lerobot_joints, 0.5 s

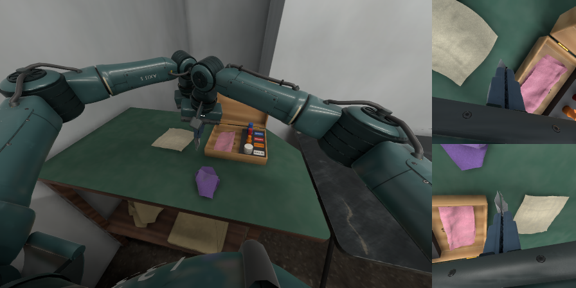R joints 93 -8 -78 67 81 -84 56, 489 166 128, 19 26 -95, -34 92 18, 2. L joints 103 35 -97 78 -92 81 63, 604 210 123, 29 1 -96, 34 -94 9, 2. Torso joints 267. Base. Head 13 39. Camera 113 19 406, 76 17 -63, 22 -98 0
{"right_j1.pos": 93.2, "right_j2.pos": -7.9, "right_j3.pos": -78.0, "right_j4.pos": 67.1, "right_j5.pos": 81.4, "right_j6.pos": -84.3, "right_j7.pos": 56.2, "right_grip.pos": 2, "left_j1.pos": 103.4, "left_j2.pos": 35.5, "left_j3.pos": -96.8, "left_j4.pos": 77.8, "left_j5.pos": -91.7, "left_j6.pos": 81.2, "left_j7.pos": 63.2, "left_grip.pos": 2, "t1.pos": 266.8, "forward.pos": 0.0, "left.pos": 0.0, "turn_left.pos": 0.0, "pan.pos": 12.6, "tilt.pos": 39.0}

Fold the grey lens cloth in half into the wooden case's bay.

{"right_j1.pos": 94.5, "right_j2.pos": -10.3, "right_j3.pos": -79.8, "right_j4.pos": 60.1, "right_j5.pos": 79.3, "right_j6.pos": -81.9, "right_j7.pos": 65.2, "right_grip.pos": 3, "left_j1.pos": 100.8, "left_j2.pos": 29.8, "left_j3.pos": -94.7, "left_j4.pos": 67.5, "left_j5.pos": -91.0, "left_j6.pos": 76.2, "left_j7.pos": 46.5, "left_grip.pos": 3, "t1.pos": 266.3, "forward.pos": -0.1, "left.pos": 0.0, "turn_left.pos": 0.0, "pan.pos": 12.7, "tilt.pos": 39.0}
